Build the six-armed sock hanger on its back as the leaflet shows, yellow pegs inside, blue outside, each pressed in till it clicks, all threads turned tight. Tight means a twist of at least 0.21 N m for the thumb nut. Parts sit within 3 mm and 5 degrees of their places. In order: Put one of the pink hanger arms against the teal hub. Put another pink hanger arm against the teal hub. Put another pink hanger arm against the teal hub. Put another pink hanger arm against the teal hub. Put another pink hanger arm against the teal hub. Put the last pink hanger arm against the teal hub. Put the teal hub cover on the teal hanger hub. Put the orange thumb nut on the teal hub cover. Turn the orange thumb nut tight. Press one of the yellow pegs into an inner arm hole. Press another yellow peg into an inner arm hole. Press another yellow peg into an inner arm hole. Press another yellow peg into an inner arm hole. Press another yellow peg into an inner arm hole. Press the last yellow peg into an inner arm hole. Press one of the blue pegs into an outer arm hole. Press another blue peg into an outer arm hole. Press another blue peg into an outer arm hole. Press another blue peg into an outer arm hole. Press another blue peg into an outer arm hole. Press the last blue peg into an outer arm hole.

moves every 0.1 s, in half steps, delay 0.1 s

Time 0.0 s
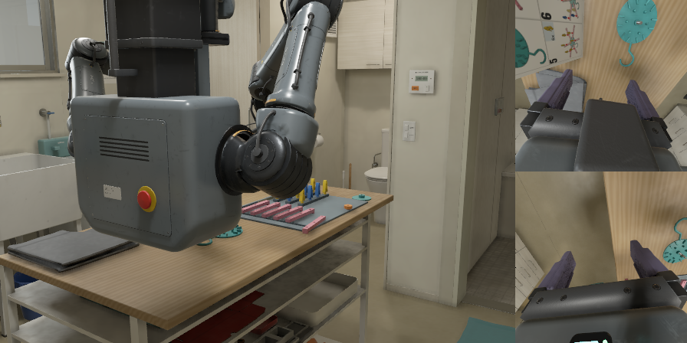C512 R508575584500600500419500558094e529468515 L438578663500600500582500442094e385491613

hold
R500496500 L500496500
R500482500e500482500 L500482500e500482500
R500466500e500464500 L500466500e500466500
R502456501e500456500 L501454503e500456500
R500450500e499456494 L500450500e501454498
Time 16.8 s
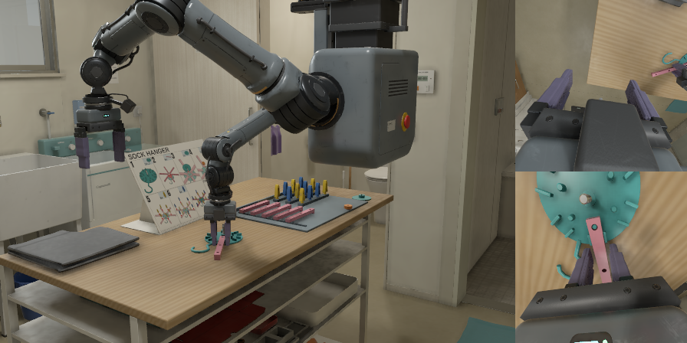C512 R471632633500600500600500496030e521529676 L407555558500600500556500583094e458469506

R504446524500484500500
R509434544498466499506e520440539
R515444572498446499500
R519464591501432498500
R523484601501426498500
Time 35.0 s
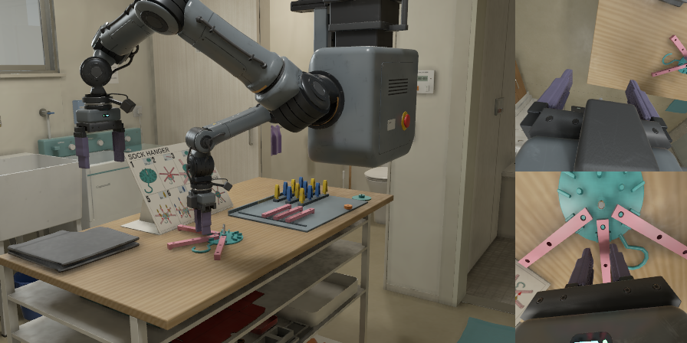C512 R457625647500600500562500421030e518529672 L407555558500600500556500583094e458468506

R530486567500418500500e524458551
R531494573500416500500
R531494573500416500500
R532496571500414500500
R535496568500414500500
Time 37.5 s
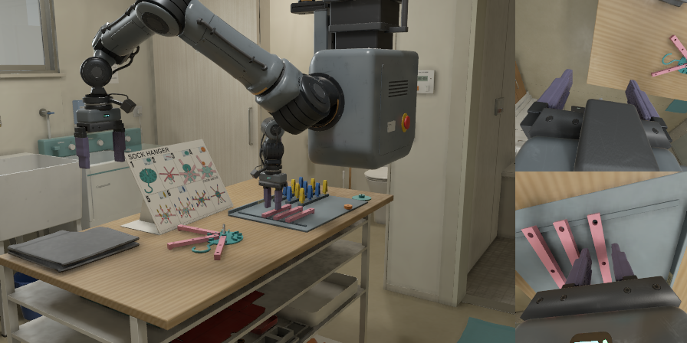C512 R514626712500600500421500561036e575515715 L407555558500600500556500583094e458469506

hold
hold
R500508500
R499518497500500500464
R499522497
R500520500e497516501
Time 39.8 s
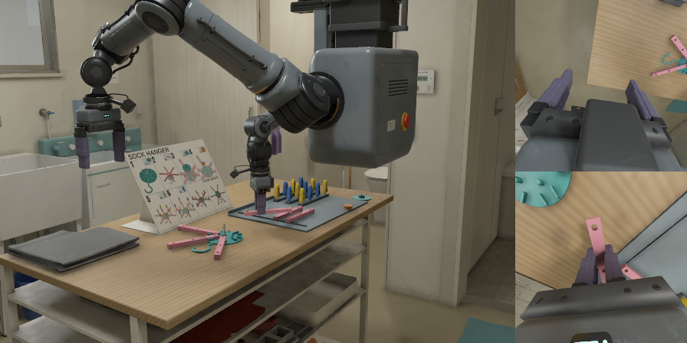C512 R500621674500600500486500599017e556520709 L407555558500600499556500583094e458468506

R468500403500558500500e434518462 Le500500500
R469500404500558500500
R466502406499558502500e431510448
R471518412498552499500e433510445
R476526427500544500500e446518451
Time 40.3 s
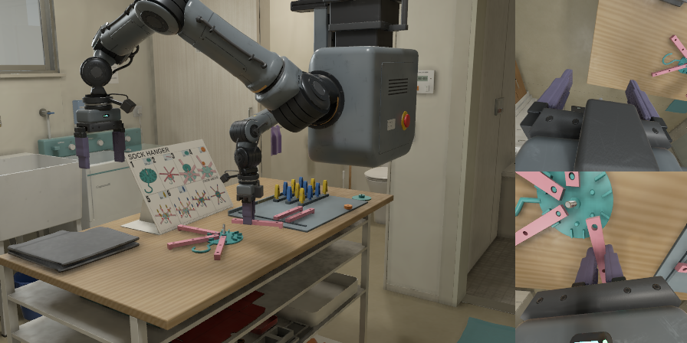C512 R491623648500600500539500592017e537524696 L407555558500600499556500583094e458468506

R486530455500528500500e469524468
R495528482
R497516498499502502500
hold
R502500501
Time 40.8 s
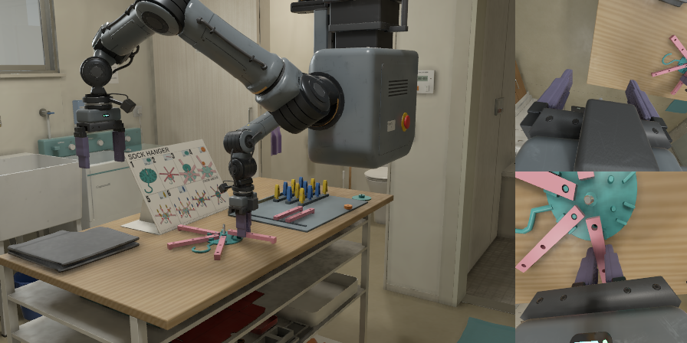C512 R489629642500600500551500586017e533528692 L407555558500600500556500583094e458469506

hold
hold
R500502500501504498500
R501506498501506498500
R499510497
R500512500
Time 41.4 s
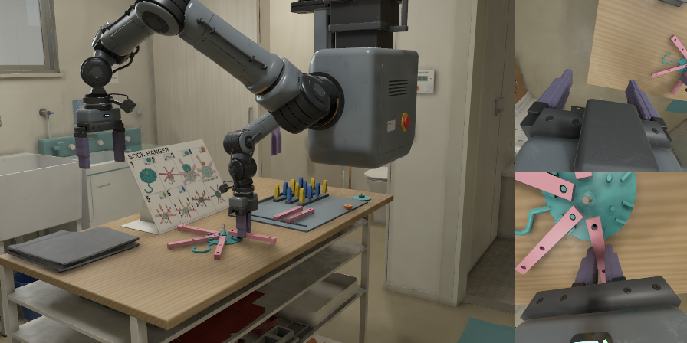C512 R489630642500600500553500585017e532529691 L407555558500600500556500583094e458469506

R500514500
R500514500
hold
hold
hold
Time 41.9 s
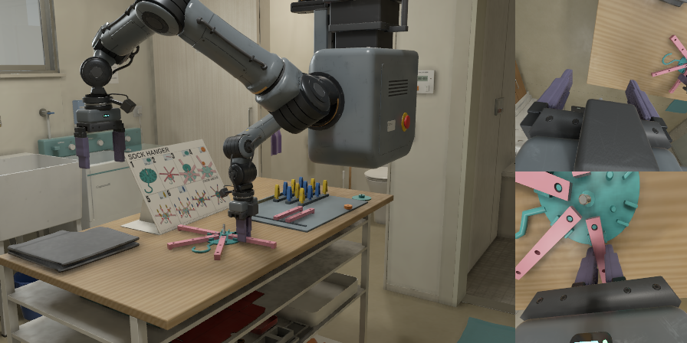C512 R489632642500600500553500585017e532531691 L407555558500600500556500583094e458469506

R500500500499500502513
hold
R500500500500500500500
hold
hold
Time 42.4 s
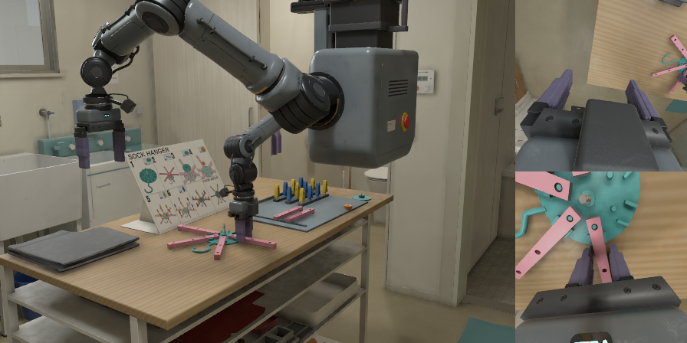C512 R489632642500600500553500585030e533531691 L407555558500600500556500583094e458469506

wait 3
R500486500
R502472504500498500500
R512460525500484500500
R528456549500468500506
R538466570500454500500
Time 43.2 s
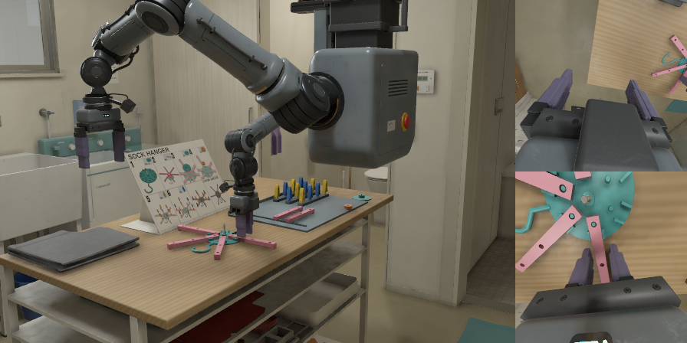C512 R491626646500600500545500589030e537525696 L407555558500600500556500583094e458469506

R545482582501444498500
R549490587501442498500
R548492588500442500500e574470548
R548494588498440499500e575472542
R546494587500440500500e574476534
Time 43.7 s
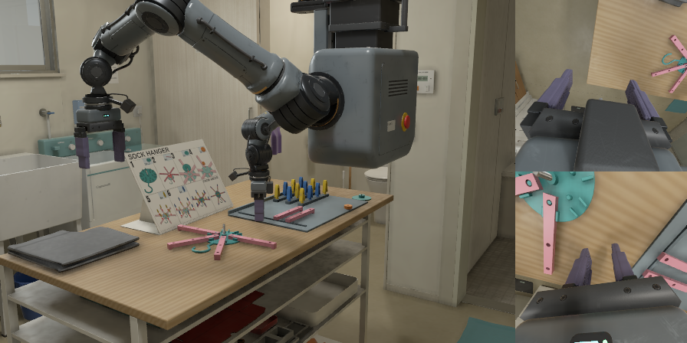C512 R503621666500600500500500600036e553518707 L407555558500600500556500583094e458469506

R547494585500442500500e577478531
R549492587500440500500e575478525
R547492590500440500500
R545498584500442500500e573498516
R543512578500446500500e570516514
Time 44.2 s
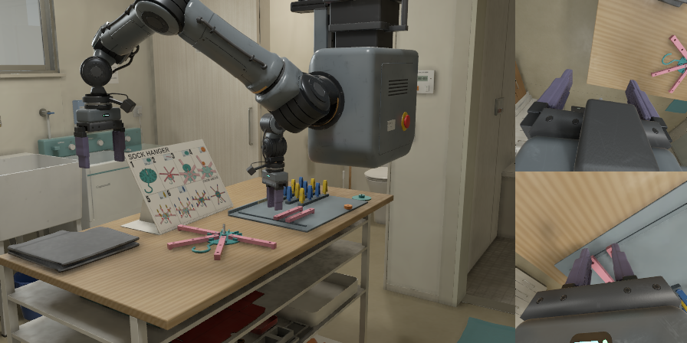C512 R516619690500600500445500584036e574512715 L407555558500600500556500583094e458468506

R537526567501454498500
R523530539501472498500
R506528513e505518503
R501518503e502518501
hold
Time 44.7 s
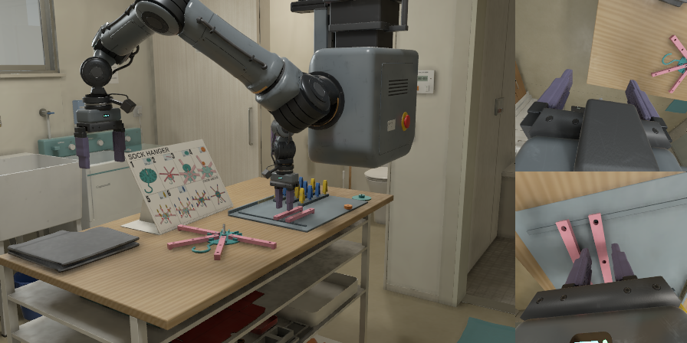C512 R524625704500600500421500561036e585516717 L407555558500600500556500583094e458468506

hold
hold
R498510499
R498520499500500500464
R498522499
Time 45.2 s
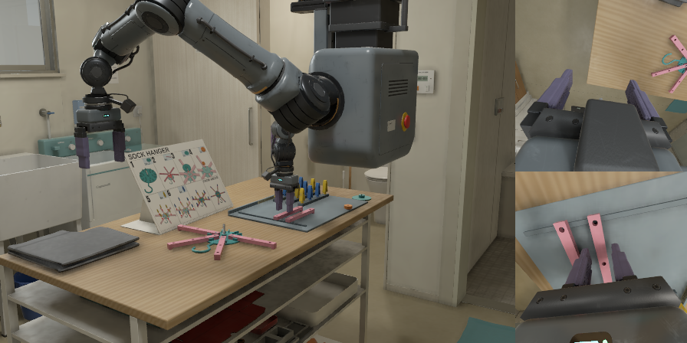C512 R524627704500600500421500561036e585518717 L407555558500600500556500583094e458468506

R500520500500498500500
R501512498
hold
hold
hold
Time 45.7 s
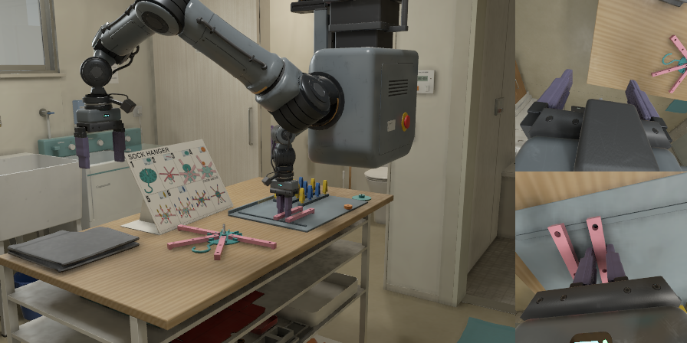C512 R524631704500600500420500560018e583520717 L407555558500600500556500583094e458468506

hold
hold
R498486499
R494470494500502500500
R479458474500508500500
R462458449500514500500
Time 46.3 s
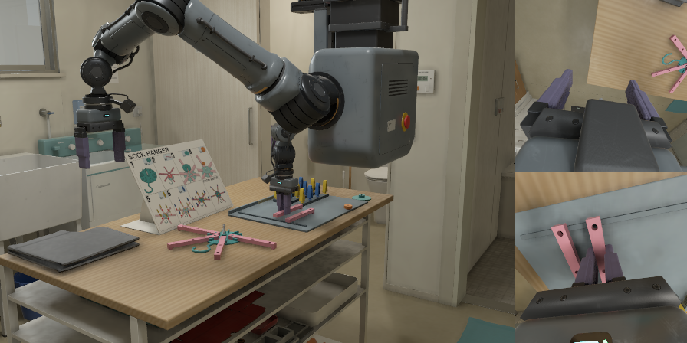C512 R523627703500600500421500561017e584518717 L407555558500600500556500583094e458468506

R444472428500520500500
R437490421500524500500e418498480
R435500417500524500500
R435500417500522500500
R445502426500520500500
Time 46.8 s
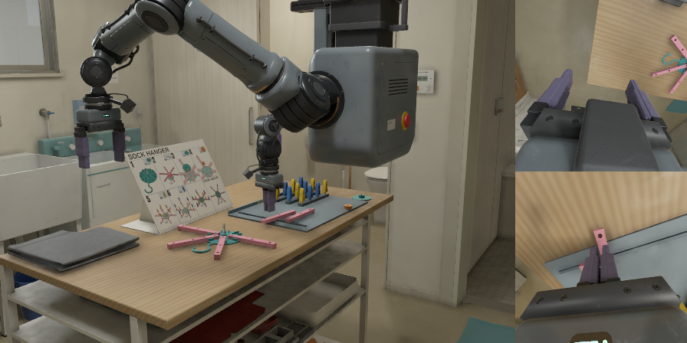C512 R508621685500600500434500575000e566517713 L407555558500600499556500583094e458468506

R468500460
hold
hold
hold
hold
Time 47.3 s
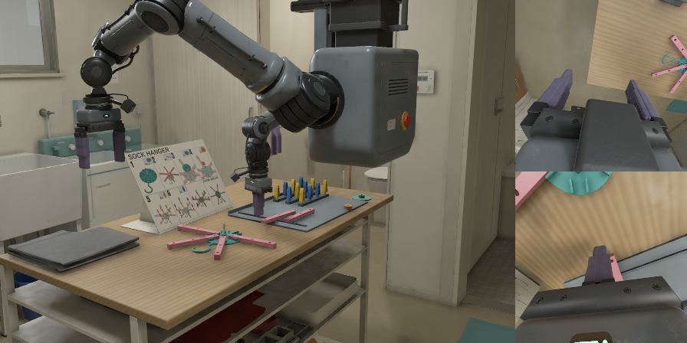C512 R501622675500600500441500581000e556519709 L407555558500600500556500583094e458468506

R500488500
R502476504
R516470520500494500500
R530472538500488500536
R542490556500486500500
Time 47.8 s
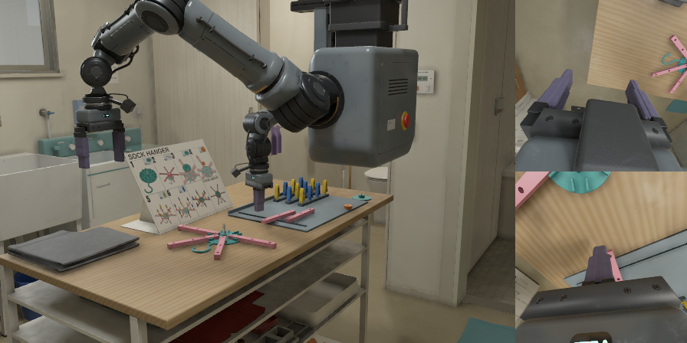C512 R502617677500600500439500579000e559516710 L407555558500600500556500583094e458468506

R550514563499482497500
R545534555500484500500
R534546543500488500500
R520542525
R506528509500498500500
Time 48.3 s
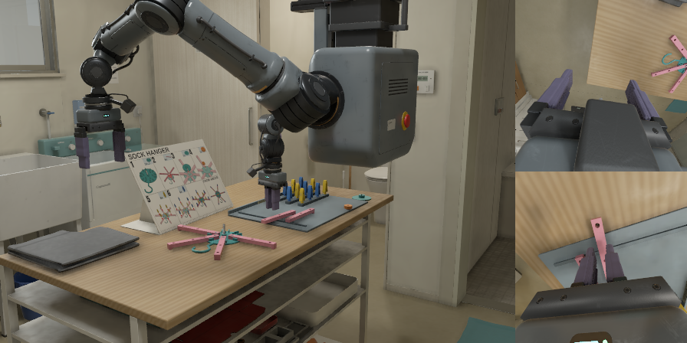C512 R514623692500600500428500570033e574518715 L407555558500600500556500583094e458468506

R499514502
hold
hold
hold
R500508500
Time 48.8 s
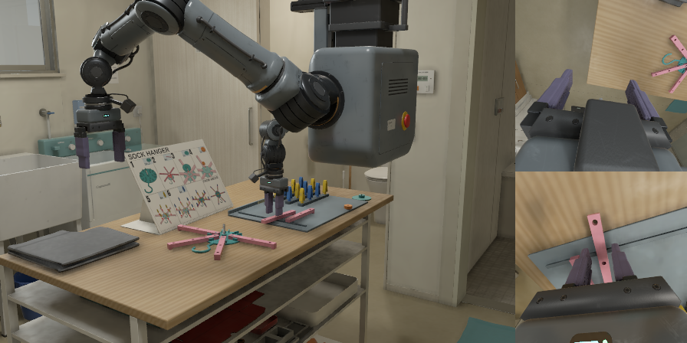C512 R514626693500600500428500569036e574519715 L407555558500600500556500583094e458468506

R498518499500498500464
R499522497
R498520499
R498512499
hold
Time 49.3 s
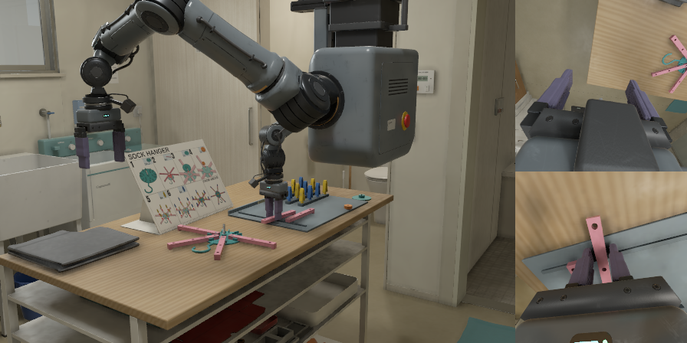C512 R514630692500600500427500569023e572522715 L407555558500600500556500583094e458468506

hold
hold
R500486500
R496472495500502500500e502482501
R482460476500508500500e483476496
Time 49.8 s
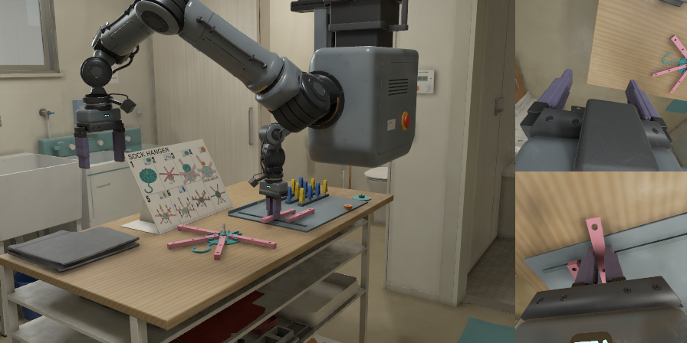C512 R514628692500600500428500569017e572521715 L407555558500600500556500583094e458468506

R464458453500514500500
R450472434500518500500
R443488422500522500500
R440498420500522500500
R440502420500522500500
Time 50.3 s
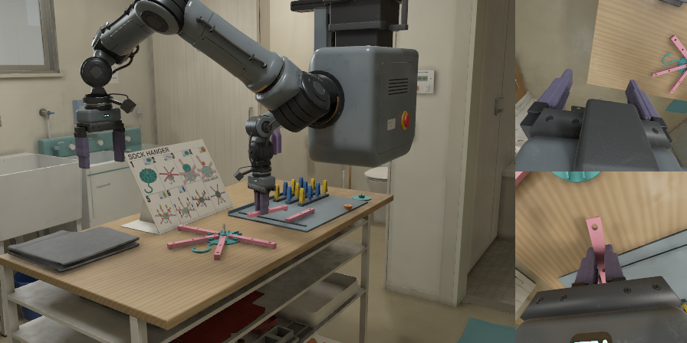C512 R501621676500600500440500580017e560519711 L407555558500600499556500583094e458468506

R444516428500520500500
R454528439500518500500
R472532463
R488528485499504502500
R498516499
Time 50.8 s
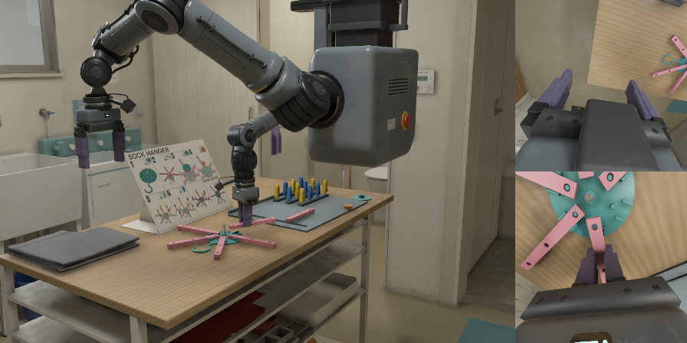C512 R489627661500600500452500588017e542525700 L407555558500600499556501583094e458468506

hold
hold
hold
R502504501
R502508501501502498500
R500510500
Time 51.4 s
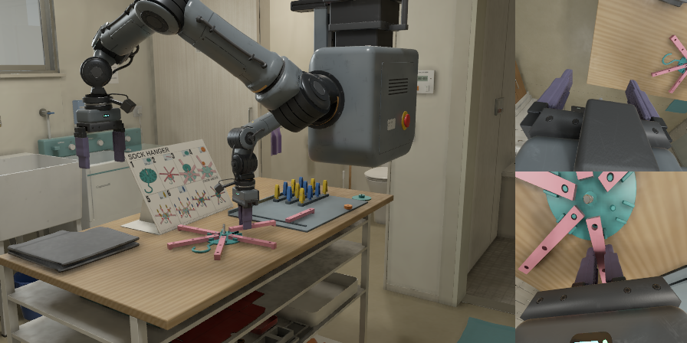C512 R489629661500600500453500588017e542527700 L407555558500600500556500583094e458468506

R500512500e493498496
R500514500e497498498
R500512500e499508497
R500506500e501508498
hold
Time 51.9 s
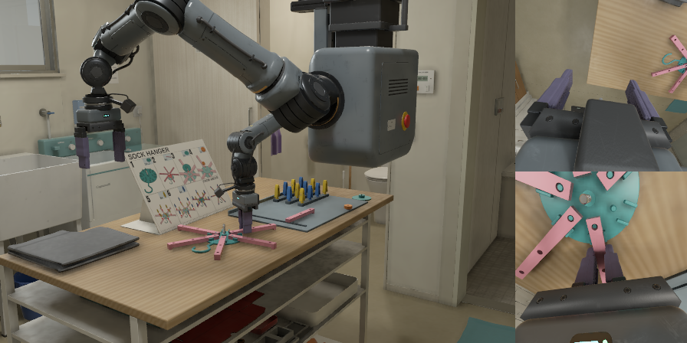C512 R489632661500600500453500588017e541528699 L407555558500600500556500583094e458468506

hold
R500500500
R500500500500500500513
hold
hold
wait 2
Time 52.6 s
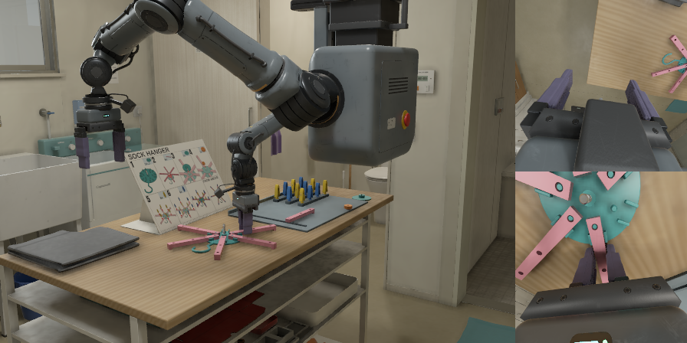C512 R490632661500600500453500588029e541528699 L407555558500600500556500583094e458468506

hold
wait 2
R500488500
R502474504500498500500
R518460516500494500500
R538456530500490500506
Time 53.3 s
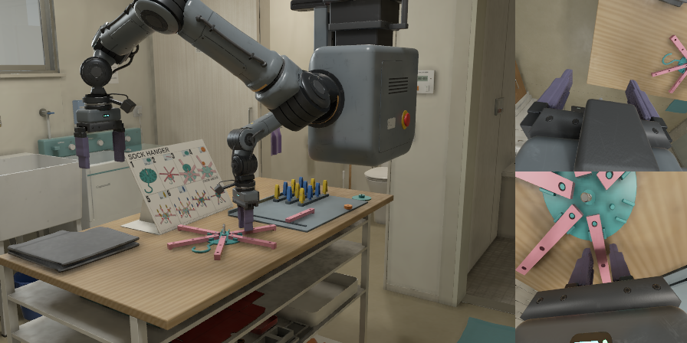C512 R490628662500600500452500588030e542526700 L407555558500600500556500583094e458468506

R556466546500486500500
R569480555500482500500
R574488558500480500500
R573492560500478500500e583478537
R572492561500478500500
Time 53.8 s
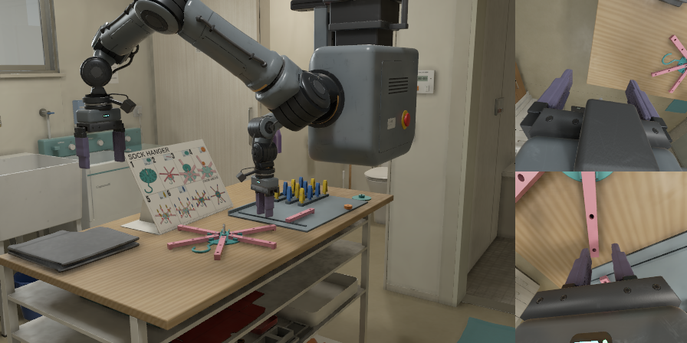C512 R510621677499600500437499578036e565518713 L407555558500600500556500583094e458468506

R575492561501480498500
R574492558501480498500
R574496558498480499500
R565510554498482499500
R553526544500486500500
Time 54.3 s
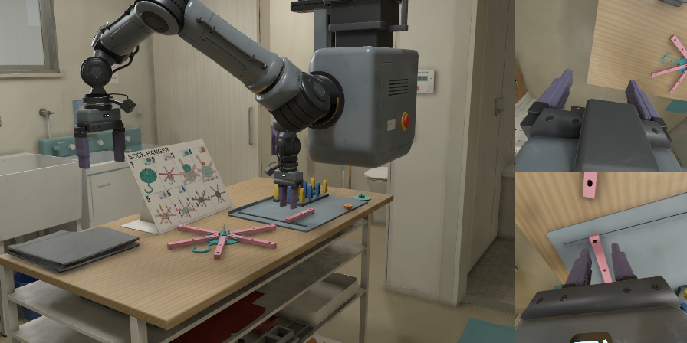C512 R530620693500600500423500564036e590517717 L407555558500600500556500583094e458468506

R531532525500492500500
R512528510
R502516501
hold
hold
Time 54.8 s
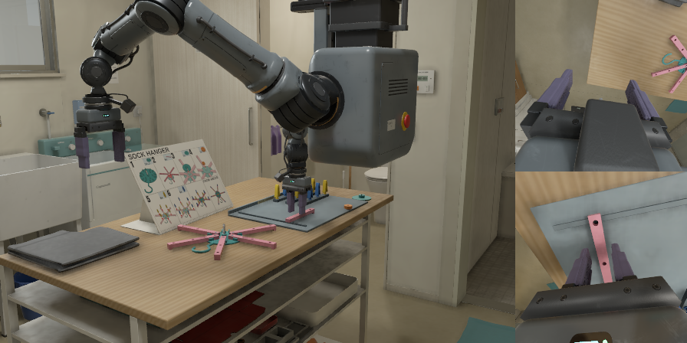C512 R535626696500600500421500561036e594519717 L407555558500600500556500583094e458468506

hold
R497510501
R497518501500500500464
R498522499
R501520498e488502500
R500512500
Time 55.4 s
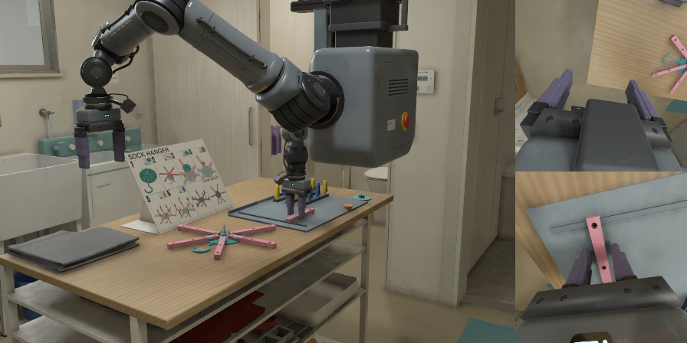C512 R534629696500600500421500561036e593521717 L407555558500600500556500583094e458468506

hold
hold
hold
R500486500
R493470496500498500500
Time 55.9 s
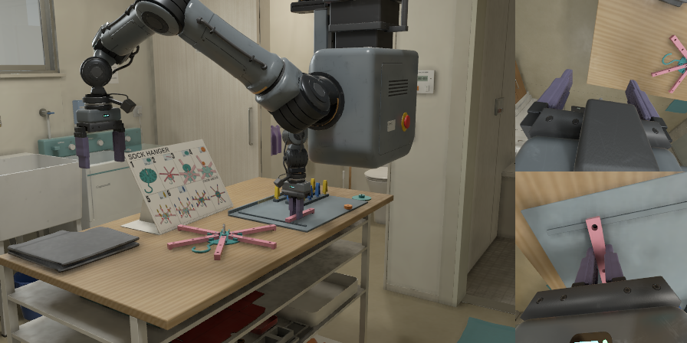C512 R534630696500600500421500561017e592520717 L407555558500600500556500583094e458469506

R468460487500490500500
R440458475500482500500
R417472465501476498500
R406488461501472498500
R403498458500472500500
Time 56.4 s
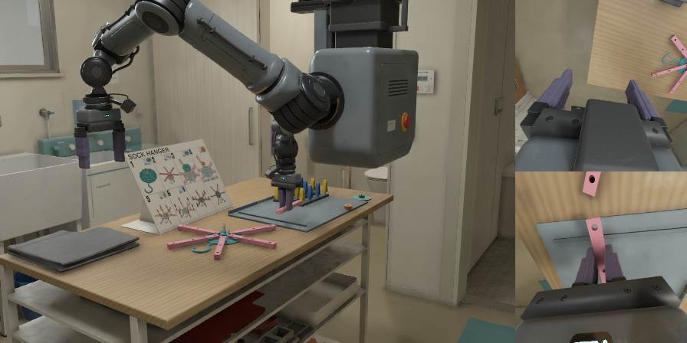C512 R520622690500600500412500548017e575516715 L407555558500600499556500583094e458468506

R403500458499472502500
R403500458499472502500
R403500458500472500500e404496457
R404500461502470501500
R404502461502472501500
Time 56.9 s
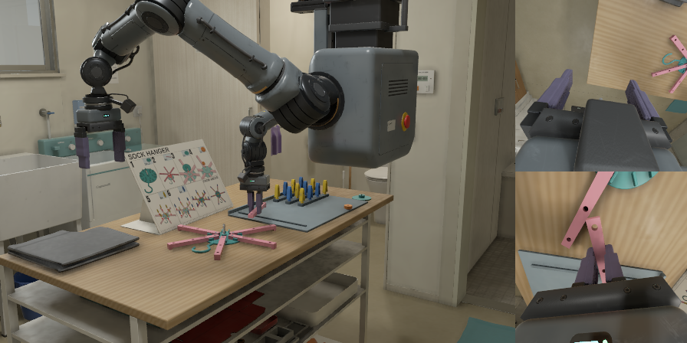C512 R492621679500600500403500523017e548516705 L407555558500600499556501583094e458468506

R412514462500474500500
R424524467500476500500
R454530479502486501500
R481530492
R497518501499498502500
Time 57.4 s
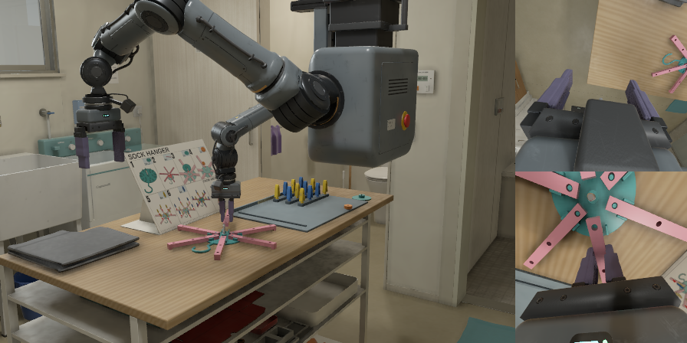C512 R473626672500600501400500503017e533520693 L407555558500600499556501583094e458468506

R499506502
hold
hold
R501502498500502500500
R500506500
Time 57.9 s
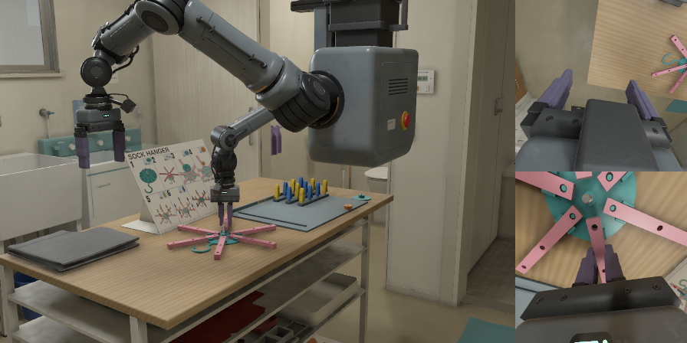C512 R473629672500600500400500502017e533522693 L407555558500600500556500583094e458468506

R500510500
R502512501
R502512501
R500512500
R500508500
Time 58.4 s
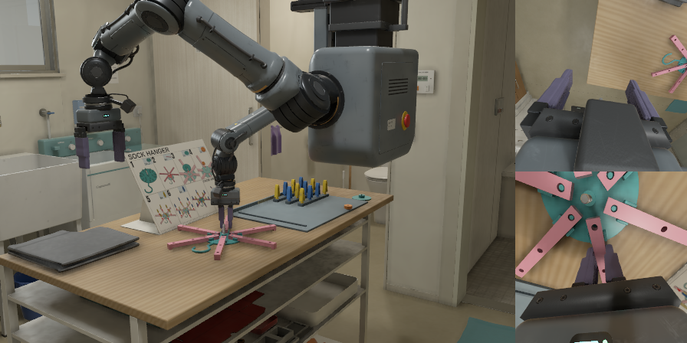C512 R473631672500600500400500503017e533523692 L407555558500600500556500583094e458468506

hold
R500500500
hold
R500500500500500500513
hold
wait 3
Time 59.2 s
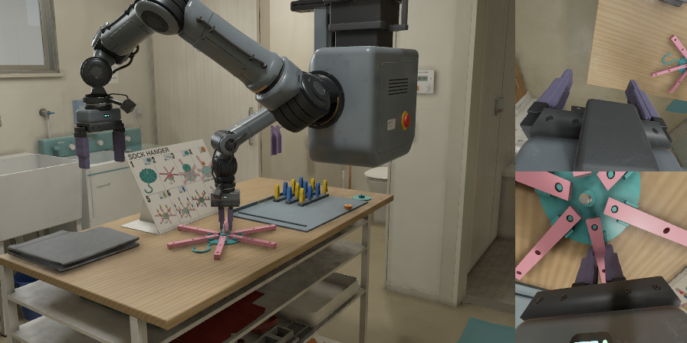C512 R473633672500600500400500503018e532524692 L407555558500600500556500583094e458468506

hold
hold
hold
R500484500
R506468502500502500500
R530460517500508500500
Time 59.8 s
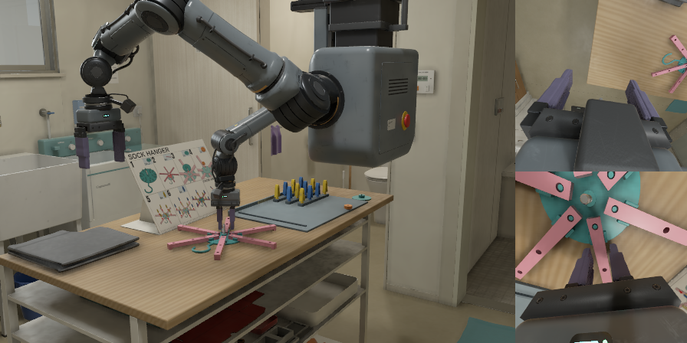C512 R473631672500600500400500503030e533523692 L407555558500600500556500583094e458468506

R554460528500510500500
R541474522500508500500e541492536
R513492506e515514514
R501500498499500497520e505526503
R529498514501506498500e526510519
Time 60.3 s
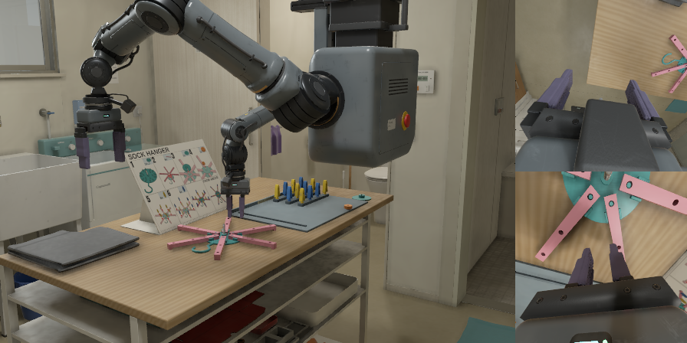C512 R481623675500600500400500509030e542521700 L407555558500600500556500583094e458468506

R570498536500514500500e563490543
R594498549500518500500e587492554
R596498550500520500500e594492549
R595500548500520500500e594496542
R595498548500520500500
